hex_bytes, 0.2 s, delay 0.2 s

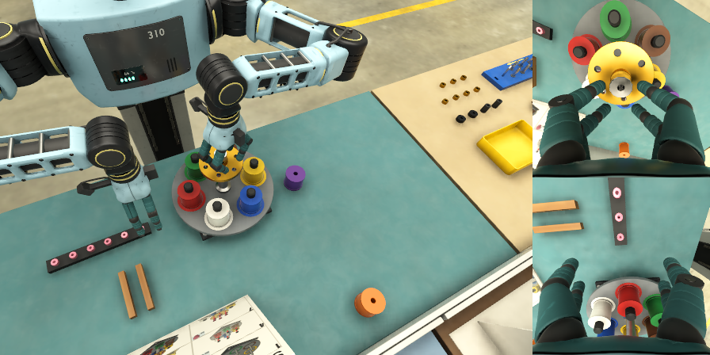R -233 652 330, 0 100 0, -38 0 92, 112, tips 19 -64 131, 19 64 131, -19 64 131, -19 -63 132. L -49 582 415, 0 100 1, 66 0 76, 40, tips 19 28 131, 19 -28 131, -19 -23 130, -19 23 130. Base. Camera 783, 6 84 53, 100 -7 0

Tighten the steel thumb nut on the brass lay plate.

80080080080080080000080080080080080080080080080080080080080F8547F47F78162FCA4C800800800800800800800800800800800800800800800
